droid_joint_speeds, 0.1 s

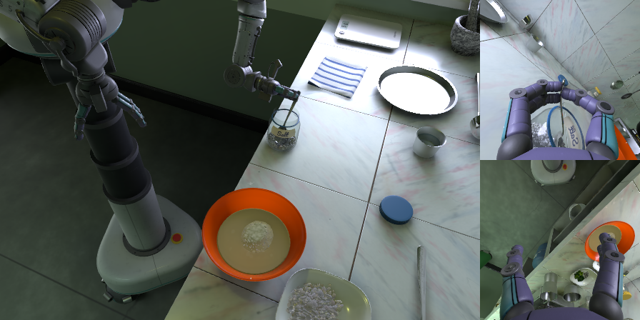R joints 136 -10 47 81 -28 -63 -35, 324 39 300, 0 0 -100, 0 100 0, 83, tips 0 -50 96, 8 49 97, -8 49 97. L joints 142 102 -38 103 -56 89 107, 185 476 117, 76 65 -4, 50 -54 67, 0, tips 0 6 84, 8 -3 85, -8 -3 85. Torso joints 454. Camera 790 76 717, -60 24 -77, 37 93 0

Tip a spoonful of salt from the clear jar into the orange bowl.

[0.00, 0.00, 0.00, 0.00, 0.00, 0.00, 0.00, 0.00, 0.000, 0.000, 0.000, 0.000, 0.000, 0.000, 0.000, 0.000, 0.000, -0.13, -0.10, 0.03, -0.04, 0.02, 0.00, 0.60, 1.00, 0.000, 0.000, 0.000, 0.000, 0.000, 0.000, 0.000, 0.000, 0.000, 0.000]
